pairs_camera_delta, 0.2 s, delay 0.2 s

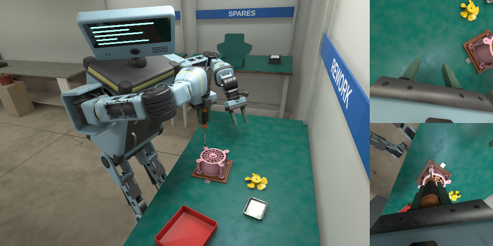R 87 -14 1083, 9 89 45, 90 -26 35, 30. L 290 -6 1261, 28 96 4, -89 27 -38, 55. Base. Camera 751, -6 -87 -49

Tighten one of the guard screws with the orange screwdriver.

R: position x=+1 y=+0 z=+1 rotation rx=-3.7 ry=-48.1 rz=-25.5 grip=-30 | L: position x=+0 y=+0 z=+0 | base forward=+0 left=+0 turn_left=+0.0
